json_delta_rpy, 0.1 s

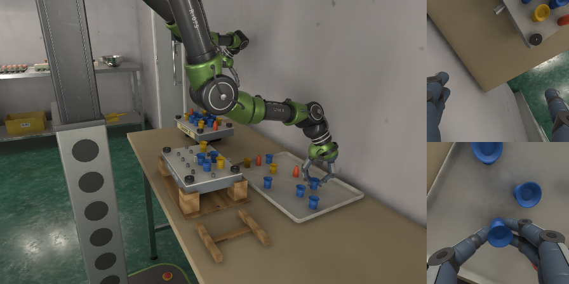R 559 -296 44, -4 6 -100, -64 76 7, 16, tips 0 -17 145, 12 17 147, -12 16 146. L 648 449 240, 0 0 -100, -77 64 1, 126, tips 0 75 145, 12 -74 147, -12 -74 147. Base. Camera -156 -851 535, 45 80 -38, 87 -49 1

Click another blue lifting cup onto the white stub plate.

{"right": {"position": {"x": -3.6, "y": 3.5, "z": 25.0}, "rotation": {"roll": 0.0, "pitch": -0.1, "yaw": 0.9}, "grip": 0.00, "thumb": {"thumb_x": 0.0, "thumb_y": 3.2, "thumb_z": -2.5}, "index": {"index_x": 0.0, "index_y": -3.2, "index_z": -3.1}, "middle": {"middle_x": 0.0, "middle_y": -3.2, "middle_z": -3.3}}}
